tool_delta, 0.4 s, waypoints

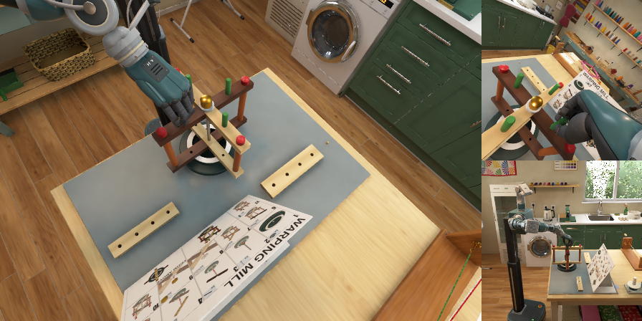R -97 440 325, 7 100 1, 86 -6 -51, 5, tips 13 37 124, 21 56 126, 4 58 126, -12 69 122, -28 71 109. Base. Camera 726, 8 91 41, 100 -9 0

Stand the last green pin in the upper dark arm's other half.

R500499509500500500495t500510497i500496499m501494498r500500500l500500500 B500500500
